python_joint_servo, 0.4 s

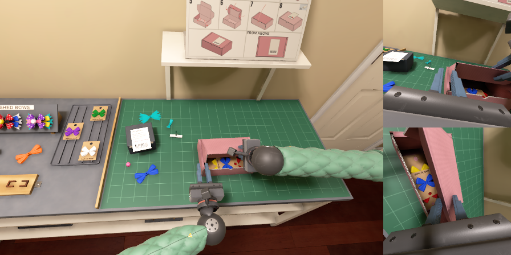R joints 53 38 -86 126 19 -89 -5, 616 -43 135, 59 1 -81, 81 3 59, 27. L joints 9 42 -64 128 -60 -72 84, 551 120 136, 100 3 -7, 3 -100 -4, 19. Torso joints 792. Base. Camera 249 224 796, 59 -9 -80, -5 -100 7
right.servo_j([0.924, 0.657, -1.501, 2.204, 0.335, -1.553, -0.089])
right.gripper.move(0.027)
left.servo_j([0.162, 0.731, -1.122, 2.239, -1.039, -1.261, 1.459])
left.gripper.move(0.019)
torso.move(0.792)
base.move(0.000, 0.000, 0.000)

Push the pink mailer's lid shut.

right.servo_j([0.800, 0.660, -1.517, 2.207, 0.047, -1.533, -0.069])
right.gripper.move(0.042)
left.servo_j([0.260, 0.864, -1.168, 2.302, -0.854, -1.331, 0.928])
left.gripper.move(0.032)
torso.move(0.793)
